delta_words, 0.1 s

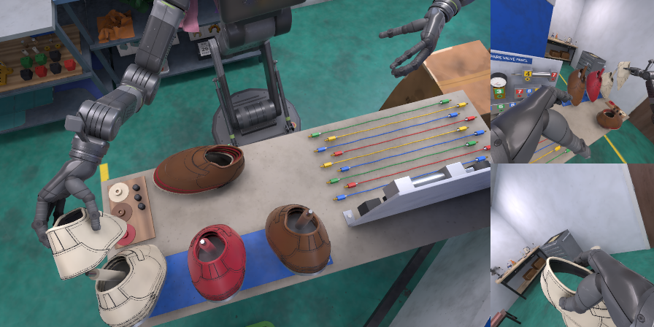R -337 563 96, 34 31 -89, -92 -6 -38, 68, tips 15 8 124, 21 90 125, 4 93 126, -12 109 119, -28 93 108. L 362 614 567, -84 53 -9, -7 7 100, 96, tips 16 12 123, 21 -102 125, 3 -106 126, -13 -107 122, -27 -102 104. Base. Camera 993, -2 92 38, 100 2 0

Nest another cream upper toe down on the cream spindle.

R right 9 down 30 near 45 tipaway 7 cw 4 tipleft 1 close 17t502521497i500486499m500493499l501495502 L right 0 tipaway 0t500499500i500497499m500500500r500501500l499497498 B500500500
